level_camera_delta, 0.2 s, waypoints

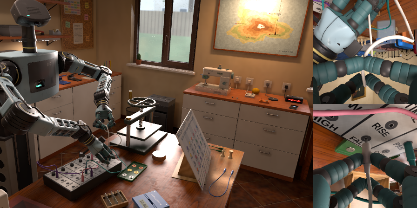R -190 651 1120, 63 75 18, -26 -2 97, 5, tips 18 -8 130, 19 13 130, -19 5 130, -19 -5 130. L -222 509 1165, 25 50 -83, 96 0 28, 0, tips 19 3 110, 19 -7 110, -19 -6 129, -19 7 129. Base. Camera 1509, 2 30 95, 100 -6 0

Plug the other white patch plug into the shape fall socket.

R500505499500500500495t501526483i500461473m500465472r500534472 L500503500500500501500t500486487i500521477m500504499r500496498 B500500500
